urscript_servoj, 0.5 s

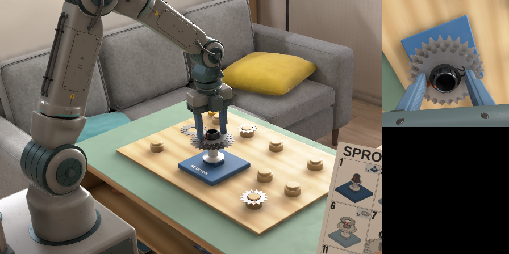R joints -5 18 -8 114 3 47 -80, 501 -18 120, 1 0 -100, 97 -25 1, 55. Torso joints 530. Base. Camera -430 -1121 850, 55 71 -44, 77 -64 -6
servoj([-0.0817, 0.3166, -0.1422, 1.9930, 0.0553, 0.8228, -1.4049])
rq_move(127)
set_torso([0.530])
set_base([0.000, 0.000, 0.0000])

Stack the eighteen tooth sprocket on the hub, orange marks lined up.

servoj([-0.1350, 0.3483, -0.0994, 1.9019, 0.0428, 0.8839, -1.3888])
set_base([0.000, 0.000, -0.0003])
